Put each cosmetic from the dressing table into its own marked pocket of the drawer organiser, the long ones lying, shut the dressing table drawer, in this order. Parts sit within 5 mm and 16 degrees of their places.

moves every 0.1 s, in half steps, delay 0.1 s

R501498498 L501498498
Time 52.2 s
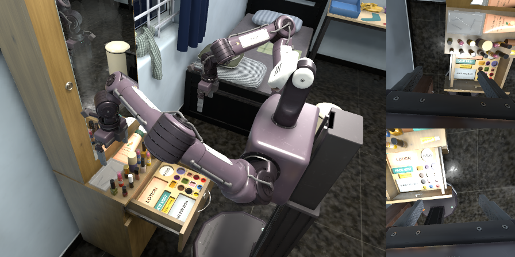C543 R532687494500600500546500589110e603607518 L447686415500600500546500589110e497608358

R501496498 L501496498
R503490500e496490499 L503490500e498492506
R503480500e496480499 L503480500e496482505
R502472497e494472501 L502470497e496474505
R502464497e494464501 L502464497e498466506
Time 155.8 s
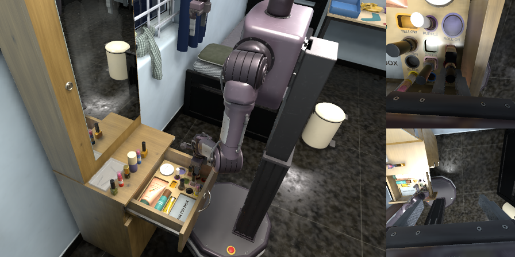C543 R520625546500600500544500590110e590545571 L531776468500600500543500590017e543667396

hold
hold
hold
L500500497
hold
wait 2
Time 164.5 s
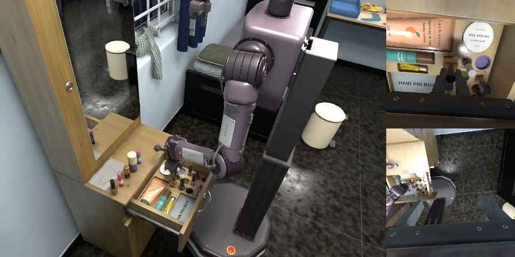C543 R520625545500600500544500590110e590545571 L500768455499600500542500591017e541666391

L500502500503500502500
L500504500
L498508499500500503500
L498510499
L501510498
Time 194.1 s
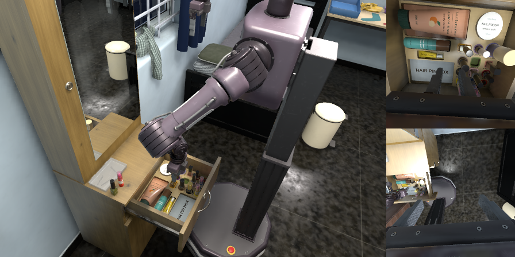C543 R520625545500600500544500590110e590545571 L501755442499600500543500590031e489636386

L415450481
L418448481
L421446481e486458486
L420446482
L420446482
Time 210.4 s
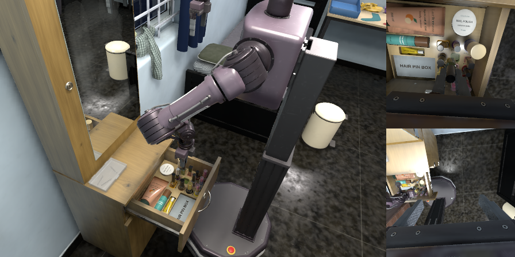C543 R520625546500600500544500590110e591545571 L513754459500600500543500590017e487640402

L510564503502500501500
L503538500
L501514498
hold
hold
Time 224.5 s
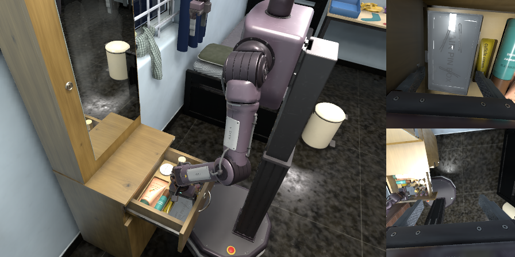C543 R520625545500600500544500590110e590545571 L513784425510599493410512542097e545663383

L488420498501534506500
L485410496501548508500
L490410487501556508500e475454432
L504420475501560508500e465442426
L524438463503562510500
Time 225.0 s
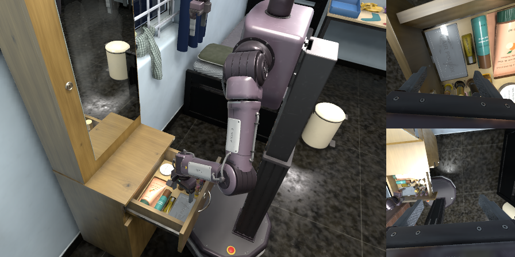C543 R520625545500600500544500590110e590545571 L511762424500600492434506575093e544654368

L543458455504564508500
L555472450501564508500
L560486448503564510500
L562498445503564510500
L554512448503560510500
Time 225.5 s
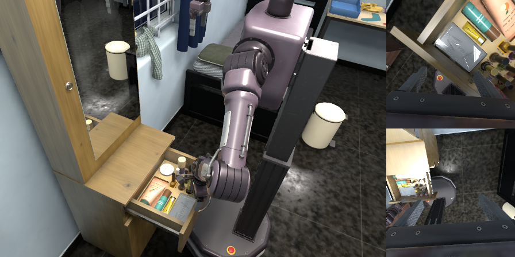C543 R520625545500600500544500590110e590545571 L524753411488599498489501599093e533634350

L545530456503552510500
L528548468501546508500
L508564483502542507500
L491566495501536506500
L485550503500524503500
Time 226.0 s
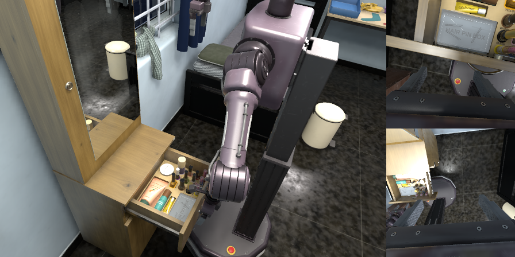C543 R520625545500600500544500590110e590545571 L531766402482598507535500594093e533634350

L488530506500514503500
L495514503
hold
hold
hold
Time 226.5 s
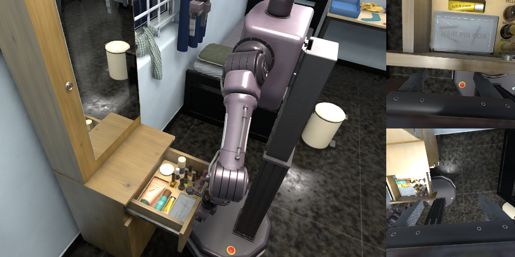C543 R520625545500600500544500590110e590545571 L529772403481598509544500590093e534640354

L491498505
L476498511
L461498517502500501500
L442500528503500505500
L410500543505500509500e476514517
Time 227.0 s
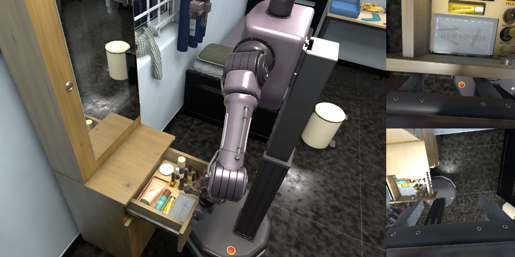C543 R520625545500600500544500590110e590545571 L527771404482598508543500590093e533640354

L393500551506500512500e473516522
L389500552507500513500
L392500552507500513500
L396498550507500513500
L397498549507500513500
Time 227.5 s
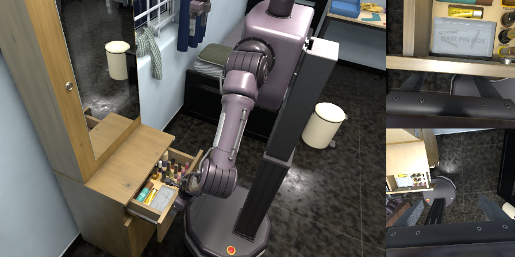C543 R520625545500600500544500590110e590545571 L502772416475596512543500590093e528644359

L397498549507500513500
L396496550506500512500
L396496550506500512500e470522538
L400494548507500513500e470520540
L414494541e477516535
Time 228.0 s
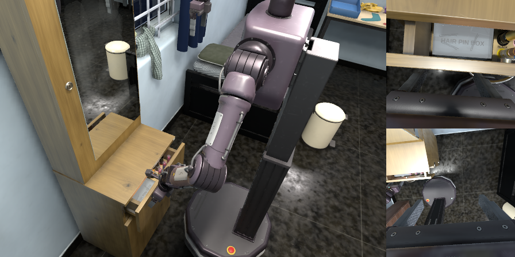C543 R520625545500600500544500590110e590545571 L478773427467593515543500590093e522650368

L433494533504500508500
L447492525
L458492520
L468492515
hold
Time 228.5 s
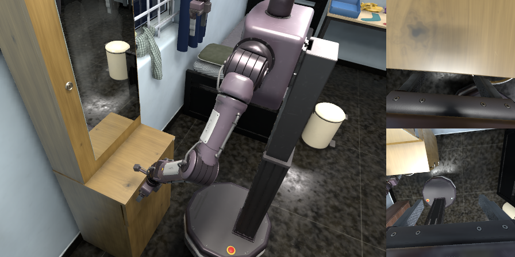C543 R520625545500600500544500590110e590545571 L466773433465592517543500590092e518653375

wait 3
L485492506
L484492508
hold
L481492508
hold
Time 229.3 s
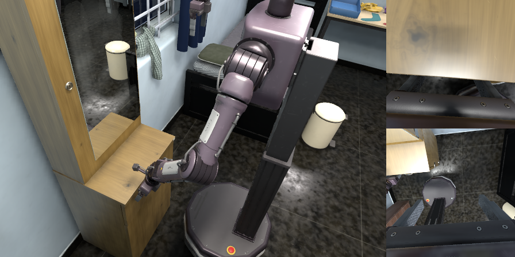C543 R520625545500600500544500590110e590545571 L465773434465592517543500590093e518653376

L481492508
hold
L481492508
hold
L481494508
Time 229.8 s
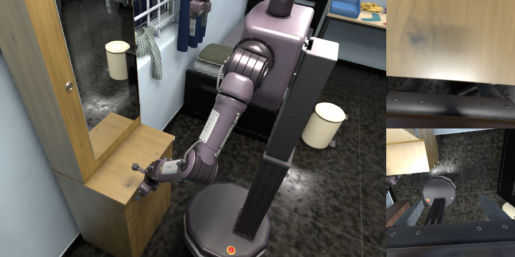C543 R520625545500600500544500590110e590545571 L464773434465592517543500590093e517654376

L481494508
hold
L480494509
hold
hold
L504480498
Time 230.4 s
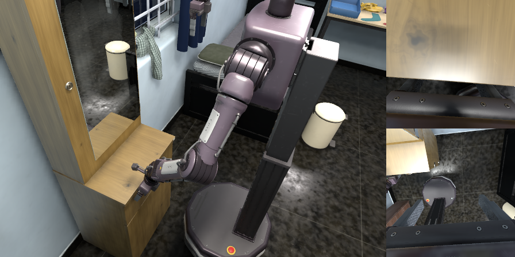C543 R520625545500600500544500590110e590545571 L464773434466592516543500590093e517654377

L528466487
L558460472
L571458465
L562464470e509464453
L546476478e502472471
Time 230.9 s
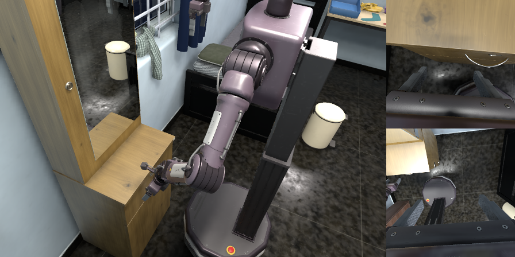C543 R520625545500600500544500590110e590545571 L476764429464592517543500590093e521647365

L522488489
hold
hold
L502498501
hold
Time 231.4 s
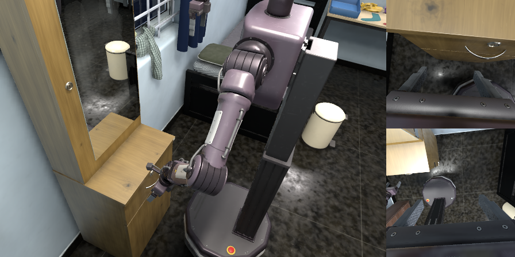C543 R520625545501600500544500590110e590545571 L480762426464591517543500590093e521643361

hold
hold
hold
hold
hold
hold
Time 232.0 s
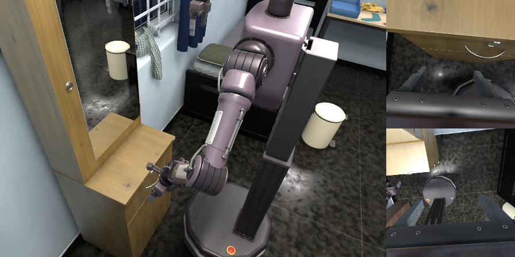C543 R520625545500600500544500590110e590545571 L480761426463591517543500590093e521643361

hold
hold
hold
hold
hold
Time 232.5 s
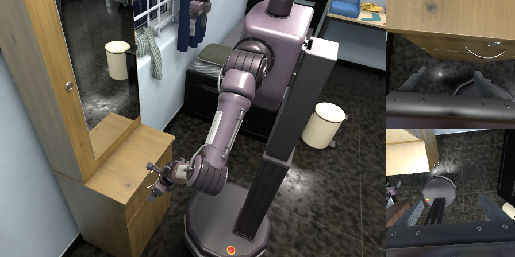C543 R520625545500600500544500590110e590545571 L480761426463591517543500590093e521643361

hold
hold
hold
hold
hold
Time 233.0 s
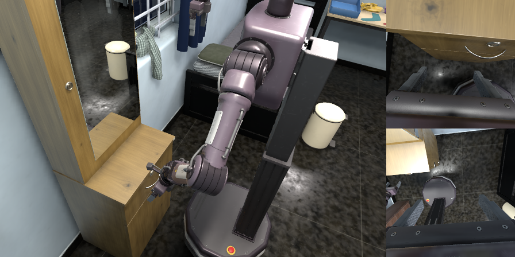C543 R520625545500600500544500590110e590545571 L480761426463591517543500590093e521643361

done
